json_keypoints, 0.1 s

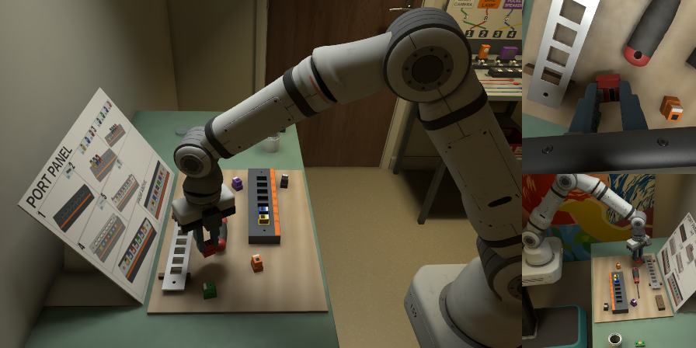R 592 -149 76, -1 0 -100, -88 -47 1, 20. Base. Camera 529 409 674, -6 -80 -60, -100 5 3
{"arm": {"points": [593.4, -148.6, 195.8, 609.8, -139.6, 75.6, 574.8, -158.4, 76.0]}, "base": [0.0, 0.0, 0.000]}

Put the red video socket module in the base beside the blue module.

{"arm": {"points": [579.7, -166.4, 213.6, 585.5, -158.8, 93.5, 571.7, -173.3, 93.6]}}
